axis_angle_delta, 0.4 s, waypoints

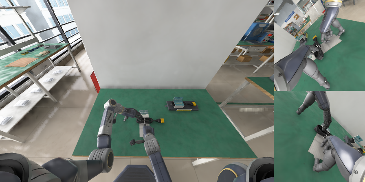R 365 -58 -1, 7 0 -100, 100 0 7, 30, tips 17 15 107, 16 78 108, 6 43 74, -10 40 66, -21 40 59. L 468 37 28, 1 -18 -98, 0 98 -18, 96, tips 14 26 117, 20 -110 121, 4 -115 122, -13 -107 122, -28 -104 103. Base. Camera 112 2 714, 71 1 -70, 1 -100 0

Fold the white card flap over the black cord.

right position: 0.4 0.0 1.3; rotation: -0.01 -0.07 1.00 0.5; gripper: 3.0; thumb: 0.0 0.1 0.0; index: 0.0 0.0 0.0; middle: 0.0 0.0 -0.1; ring: 0.1 0.0 0.0; little: 0.0 0.0 0.0
left position: -0.1 0.0 -0.6; rotation: 0.95 0.30 0.06 1.8; thumb: 0.0 0.2 -0.1; index: 0.0 0.1 0.1; middle: -0.1 0.3 0.2; ring: 0.1 0.1 0.0; little: 0.0 -0.1 0.0
base: 0.0 0.0 0.0
